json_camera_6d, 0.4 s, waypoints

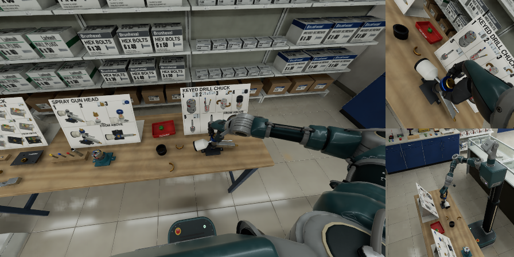R 119 45 675, 0 62 78, -53 -66 53, 37, tips 14 21 124, 24 74 125, 6 73 125, -10 43 56, -22 42 51. Base. Head -8 52. Camera 708, 0 -61 -79
{"arm": {"position": [0.119, 0.045, 0.675], "rotation": [-0.848, 0.417, -0.326, -0.530, -0.665, 0.527], "gripper": 0.037, "thumb": [0.014, 0.021, 0.124], "index": [0.024, 0.074, 0.125], "middle": [0.006, 0.073, 0.125], "ring": [-0.010, 0.043, 0.056], "little": [-0.022, 0.042, 0.051]}, "base": [0.000, 0.000, 0.000], "head": [-0.140, 0.909]}

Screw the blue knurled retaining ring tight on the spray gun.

{"arm": {"position": [0.117, 0.045, 0.675], "rotation": [-0.976, -0.170, 0.133, 0.216, -0.772, 0.598], "gripper": 0.022, "thumb": [0.019, 0.047, 0.117], "index": [0.022, 0.059, 0.122], "middle": [0.006, 0.061, 0.121], "ring": [-0.010, 0.042, 0.056], "little": [-0.022, 0.042, 0.051]}, "base": [0.000, 0.000, 0.000], "head": [-0.140, 0.909]}
